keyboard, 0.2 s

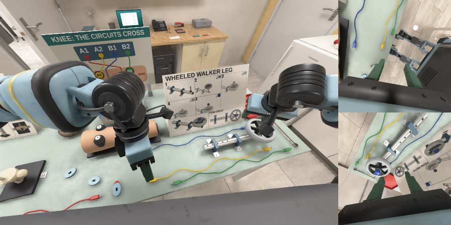R 312 354 276, 19 92 34, -93 6 35, 55. L -61 343 101, 11 95 -29, 35 -31 -88, 54. Base. Head -5 50. Camera 558, 0 77 64, 100 0 0

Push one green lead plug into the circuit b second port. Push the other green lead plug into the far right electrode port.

R> d43 f21 s5 i3 e3 l1 x3 L> d18 f23 w2 i2 e2 j6 x3
